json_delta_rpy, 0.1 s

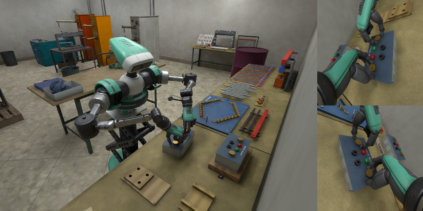R 529 -132 81, -1 -2 -100, 62 78 -2, 28, tips 15 27 124, 24 70 125, 7 70 124, -10 41 57, -22 41 52. L 514 7 84, 0 0 -100, -68 74 0, 29, tips 16 -27 124, 24 -72 125, 6 -70 125, -10 -41 58, -22 -42 52. Base. Camera 936 -762 721, -56 68 -48, 78 63 -1

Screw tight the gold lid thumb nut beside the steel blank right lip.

{"right": {"position": {"x": 0.3, "y": -1.2, "z": -0.9}, "rotation": {"roll": 0.2, "pitch": 0.0, "yaw": 11.0}, "grip": 0.29}, "left": {"position": {"x": -0.1, "y": -0.3, "z": 0.0}, "rotation": {"roll": 0.3, "pitch": 0.0, "yaw": 11.1}, "grip": 0.33, "middle": {"middle_x": 0.0, "middle_y": -0.9, "middle_z": 1.0}, "little": {"little_x": -0.1, "little_y": -2.0, "little_z": 0.3}}}
